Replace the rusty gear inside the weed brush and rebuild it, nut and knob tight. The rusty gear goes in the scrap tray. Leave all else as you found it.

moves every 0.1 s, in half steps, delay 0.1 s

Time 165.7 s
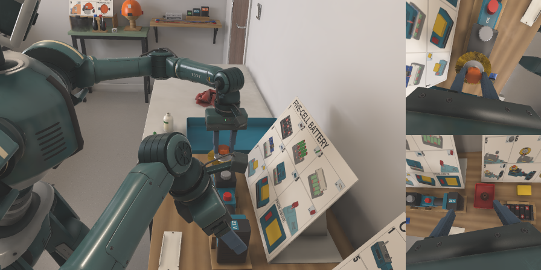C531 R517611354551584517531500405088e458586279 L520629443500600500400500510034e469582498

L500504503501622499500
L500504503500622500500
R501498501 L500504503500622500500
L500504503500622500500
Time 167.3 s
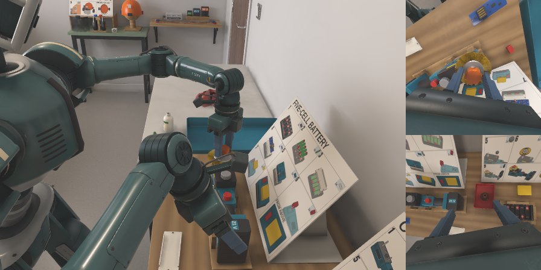C531 R517611354551585517531500405088e458586280 L520629444500600500559500581044e469581498

L500500500500492500500
L500500500500452500500
L500500500500406500500
L500500500500386500500
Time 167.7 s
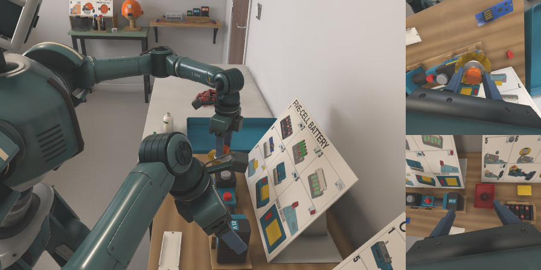C531 R517611354551584517531500405088e458586280 L520629444500600500527500596044e469581498

L500500500500382500500
L500500500500380500500
L500500500500380500500
L500500500500380500500
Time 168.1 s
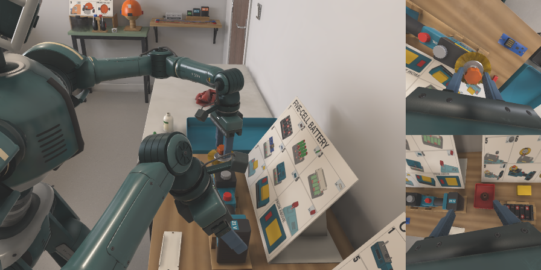C531 R517611354551584517531500405088e458586280 L520630444500600500443500582044e469582498

L500500500500380500500
L500500500500380500500
L500500500500380500500
L500500500500380500500
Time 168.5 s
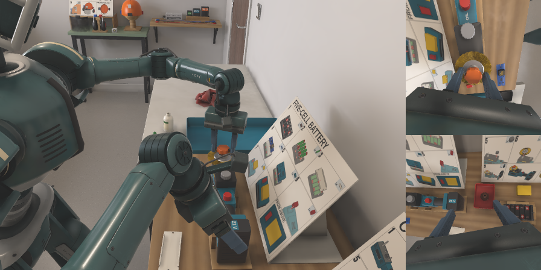C531 R517611354551584517531500405088e458586280 L520629444500600500400500507044e469583498

L500500500501380499500
L500500500501382499500
L500500500500380500500
L500500500500380500500e500498500
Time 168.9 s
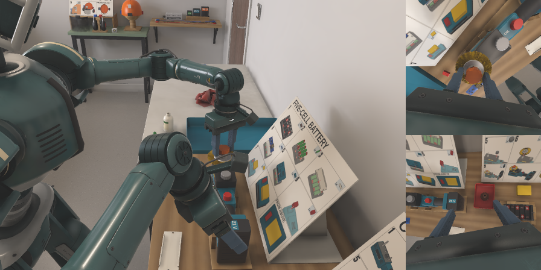C531 R517611354551584517531500405088e458586280 L520629444500600500432500427044e469584497

L500500500500380500500
L501498499499380499500
L500500500500380500500
L500500500500382500500
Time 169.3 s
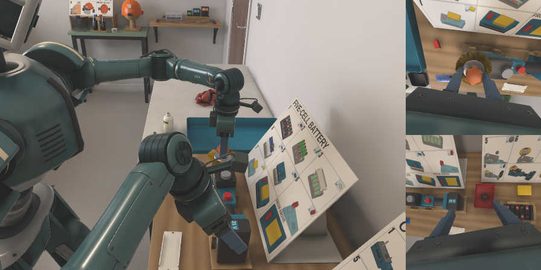C531 R517611354551584517531500405088e458586280 L520629444500600500514500401044e469584498

L500500500500380500500
L500500500500380500500
L500500500500388500460
L500500500500430500460
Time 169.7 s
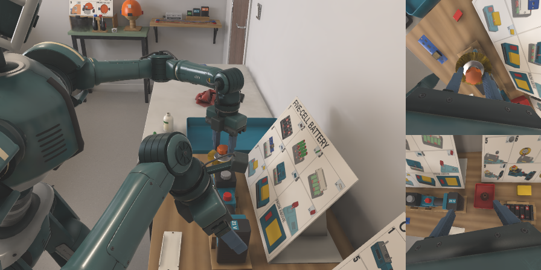C531 R517611354551584517531500405088e458586280 L520629444500600500585500447039e469585497

L500500500500474500461
hold
L500500500500508500500
L500500500500550500500
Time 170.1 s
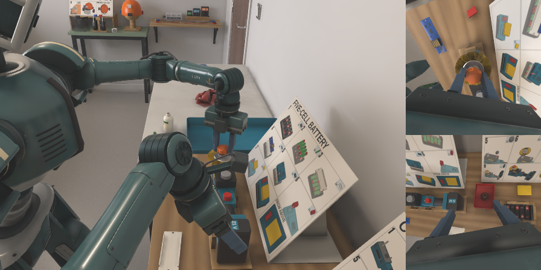C531 R517611354551584517531500405088e458586280 L520629444500600500589500455034e469585497

L500500500500596500500
L500500500500616500500
L500500500500618500500
L499500501500620500500
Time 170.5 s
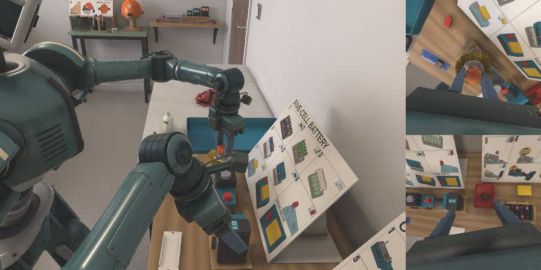C531 R517611354551584517531500405088e458586280 L520629443500600500532500405034e469585497

L499502501500620500500
L499502501500620500500
L499502501500620500500
L499502501500620500500
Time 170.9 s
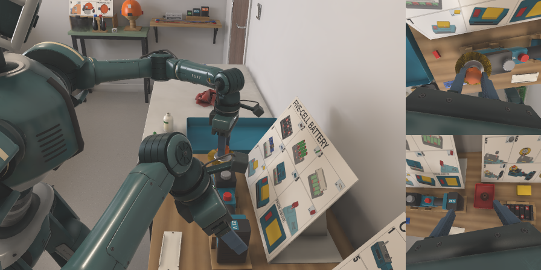C531 R517611354551584517531500405088e458586280 L520629443500600500446500416034e469584497

L499502501500620500500
L499502501500620500500
L499502501500620500500
L499502501500620500500
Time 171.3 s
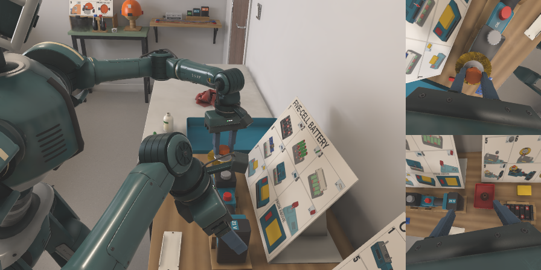C531 R517611354551584517531500405088e458586280 L520629443500600500401500489034e469583497

L499502501500620500500e499488504
L499502501500620500500
L499502501500620500500
L499502501500620500500
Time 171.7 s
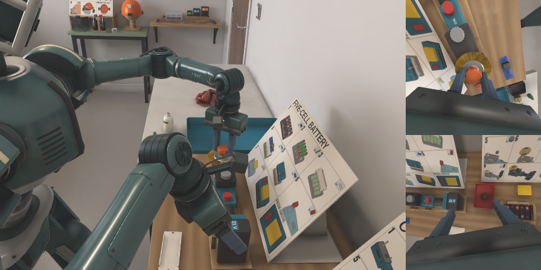C531 R517611354551584517531500405088e459587280 L520629443500600500429500570034e469582498

L500502500500620500500
L500502500500620500500
L500502500500620500500
L500502500500620500500
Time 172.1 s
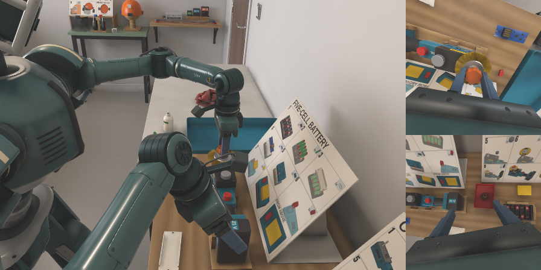C531 R517611354551584517531500405088e459587280 L520629443500600500510500600034e469581498

L500502500500612500500
L500502500500570500500
L500502500500526500500
hold
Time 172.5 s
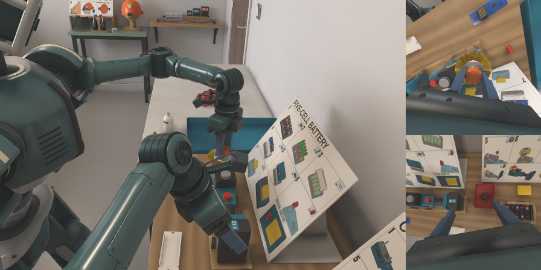C531 R517611354551584517531500405088e459587280 L520630444500600500559500581034e469581498

hold
L500502500500500500510
hold
hold
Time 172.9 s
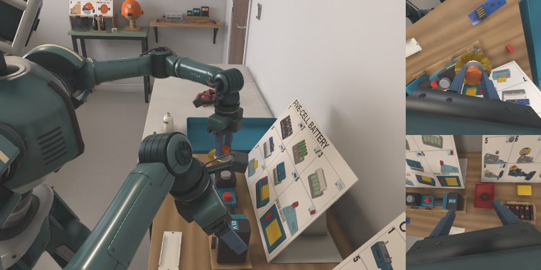C531 R517611354551584517531500405088e459587280 L520630444500600500560500580044e469582498

L500498500500498500500
L500498500500490500500
L500500500500450500500
L500500500500406500500
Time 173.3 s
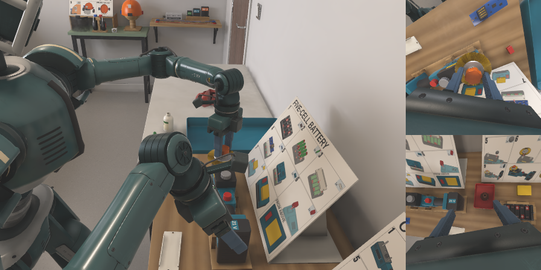C531 R517611354551584517531500405088e459587280 L520630444500600500547500588044e469582498

L500500500500384500500
L500500500500380500500
L500500500500380500500
L500500500500382500500
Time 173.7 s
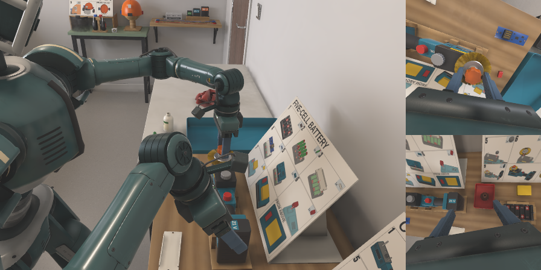C531 R517611354551584517531500405088e459587280 L520630444500600500462500592044e469582498

L500500500500382500500
L500500500500380500500
L500500500500380500500
L500500500500380500500
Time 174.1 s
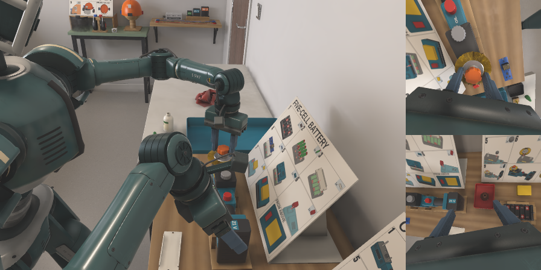C531 R517611354551584517531500405088e459587280 L520630444500600500404500529044e469583498

L500500500500380500500
L500500500501380499500
L500500500501380499500
L501500499499380499500
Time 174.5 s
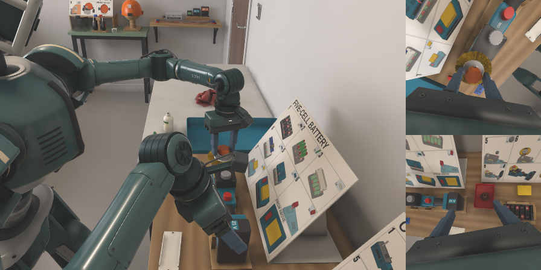C531 R517611354551584517531500405088e459587280 L520630444500600500417500443044e469584497

L500500500499380499500e500498500
L500500500500380500500
L500500500500380500500
L500502500500380500500
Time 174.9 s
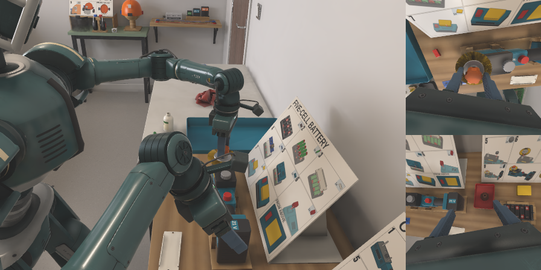C531 R517611354551585517531500405088e458586280 L520630444500600500492500400044e469584498

L500500500500382500500
L500500500500382500500
L500500500500380500500
L500500500500388500460
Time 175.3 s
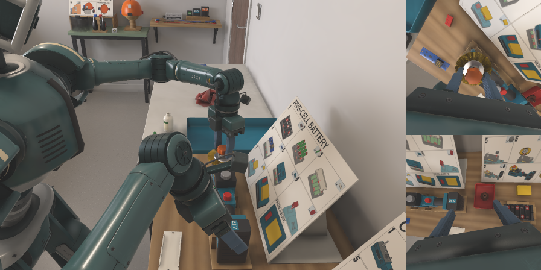C531 R517611354551584517531500405088e458586280 L520630444500600500572500431044e469585497

L500500500500430500460e501498499
L500500500500474500461
hold
L500500500500508500500
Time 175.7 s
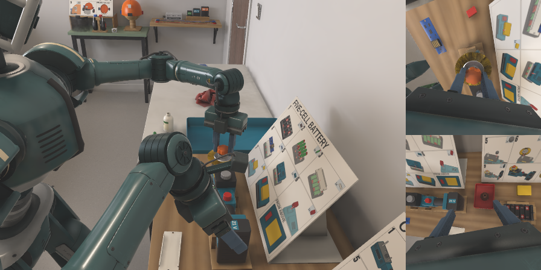C531 R517611354551584517531500405088e458586280 L520630444500600500590500457034e469585497

L500500500500550500500
L500500500500594500500
L500500500500616500500
L500500500500620500500
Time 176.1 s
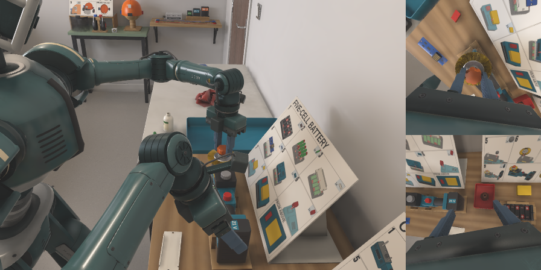C531 R517611354551584517531500405088e458586280 L520630443500600500552500415034e469585497

L500500500501620501500
L500500500501620501500
L500500500500620500500
L500500500500620500500
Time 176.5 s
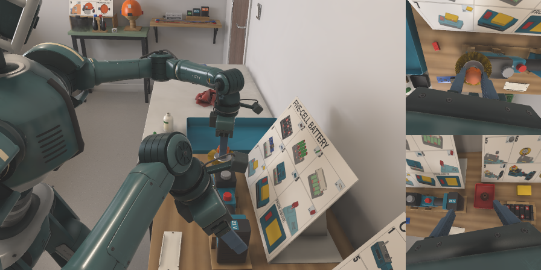C531 R517611354551584517531500405088e458586280 L520630443500600500466500406034e469584497

L500500500500620500500
L500500500500620500500
L500500500500620500500
L500500500500620500500
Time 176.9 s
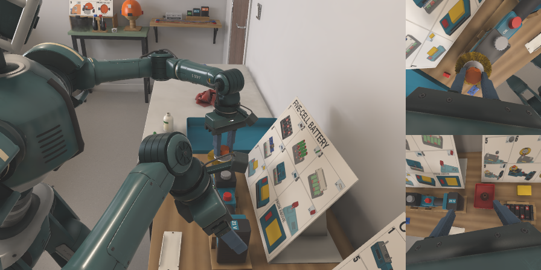C531 R517611354551584517531500405088e458586280 L520630443500600500405500467034e469583497

L500500500500618500500
L500500500500618500500
L500500500500620500500
L500500500500620500500
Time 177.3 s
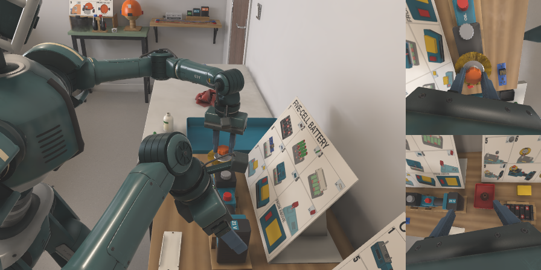C531 R517611354551584517531500405088e458586280 L520630443500600500415500552034e469583498

L500500500500620500500
L500500500500620500500
L500500500500620500500
L500500500500620500500
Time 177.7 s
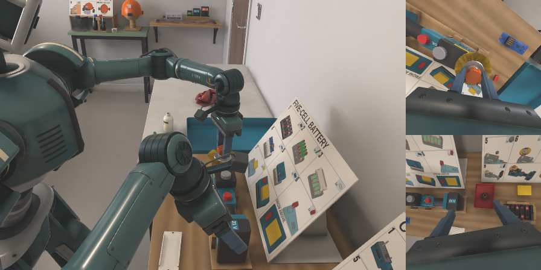C531 R517611354551584517531500405088e458586280 L520630443500600500487500599034e469582498

L500500500500620500500
L500500500500612500500
L500500500500572500500
hold
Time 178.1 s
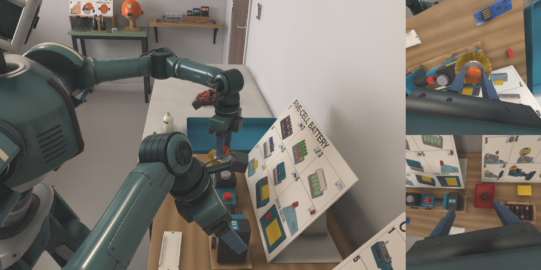C531 R517611354551584517531500405088e458586280 L520630443500600500558500582034e469582498

hold
hold
L500500500500500500510
hold
hold
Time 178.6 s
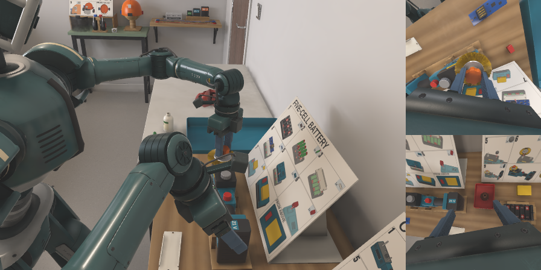C531 R517611354551584517531500405088e458586280 L520630444500600500559500581040e469582498

hold
L500500500500474500500
L500500500500426500500
L500500500500392500500
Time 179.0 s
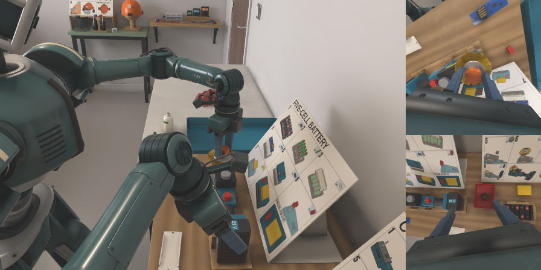C531 R517611354551584517531500405088e458586280 L520630444500600500547500588044e469582498

L500500500500382500500
L500500500500382500500
L500500500500380500500
L500500500500380500500
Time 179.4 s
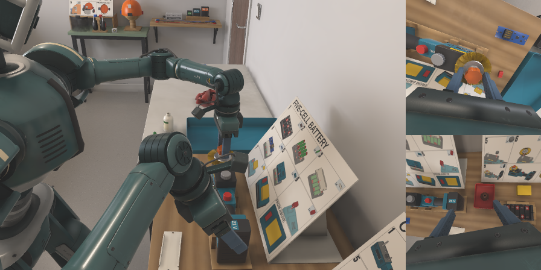C531 R517611354551584517531500405088e458586280 L520630443500600500463500593044e469583498

L500500500500380500500
L500502500500380500500
L500502500500382500500
L500500500500382500500
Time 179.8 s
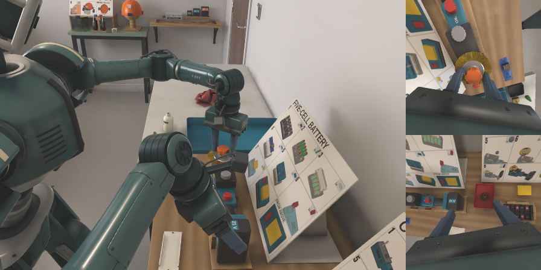C531 R517611354551584517531500405088e458586280 L520630444500600500404500529044e469584497

L500498500500380500500
L500500500500380500500
L500500500501380499500
L500500500501380499500
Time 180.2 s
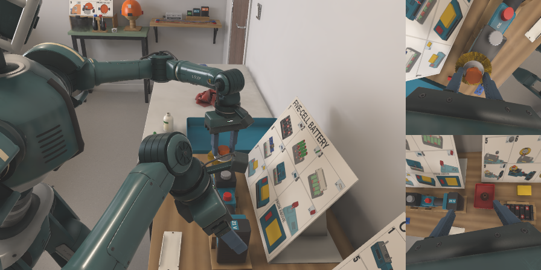C531 R517611354551584517531500405088e458586280 L520630444499600500417499444044e469585497

L500500500500382500500
L500500500500382500500
L500500500500380500500
L500500500500380500500
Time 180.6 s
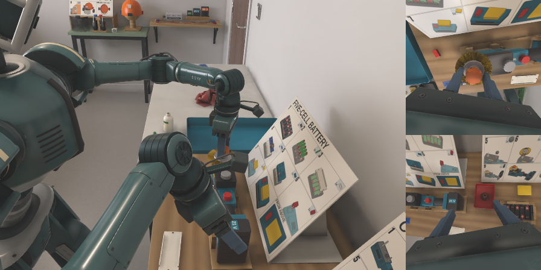C531 R517611354551584517531500405088e458586280 L520630444500600500491500400044e469587497

L500500500500380500500
L500500500501380499500
L500500500501382499500e500500500
L500500500500382500500
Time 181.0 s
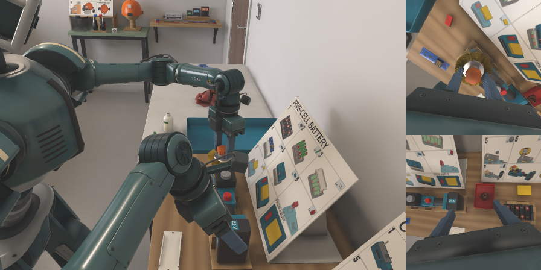C531 R517611354551584517531500405088e458586280 L520630443500600500572500430044e469588497

L500500500500380500500
L500500500500380500500
L500500500500380500500
L500500500500406500460
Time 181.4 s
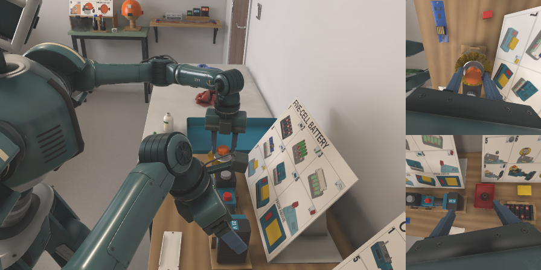C531 R517611354551584517531500405088e458586280 L520630444500600500599500512044e469589496

L500500500500454500460
L500500500500488500460
L500500500500500500465
hold
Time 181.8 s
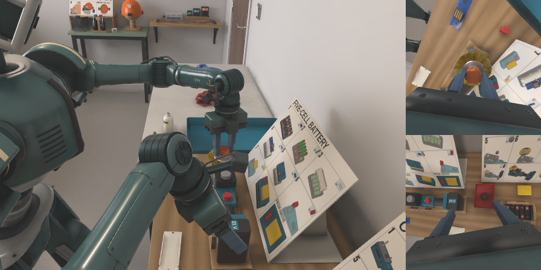C531 R517611354551584517531500405088e458586280 L520630443500600500591500542034e469589496

hold
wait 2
L500500500500550500500
L500500500500600500500
L500500500500618500500
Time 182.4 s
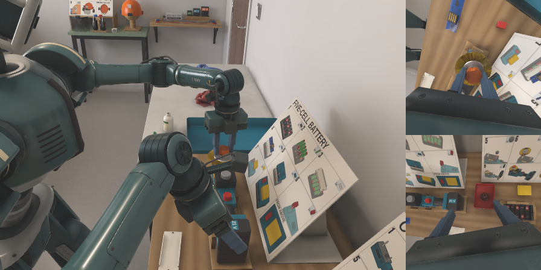C531 R517611354551584517531500405088e458586280 L520630443500600500600500507034e469589496

L500500500500618500500
L500500500500620500500
L500500500500620500500
L500500500500620500500
